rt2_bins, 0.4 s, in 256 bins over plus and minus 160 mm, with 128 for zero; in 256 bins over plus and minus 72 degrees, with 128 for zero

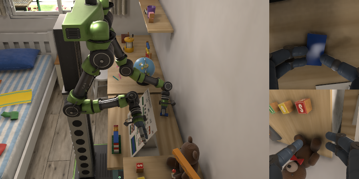R 293 -390 279, 28 -47 -84, 11 88 -46, 45, tips 0 -31 145, 12 31 147, -12 30 146. L 514 91 3, 0 -2 -100, -24 -97 2, 21, tips 0 19 128, 12 -19 130, -12 -20 130. Base. Camera 137 -1271 1305, 8 79 -61, 100 -9 2

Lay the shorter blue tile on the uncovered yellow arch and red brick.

0 128 128 128 128 128 128 165 128 128 128 128 128 128 128 128 128 124 128 140 128 128 128 242 128 128 128 128 128 128 128 128 128 128 128 128
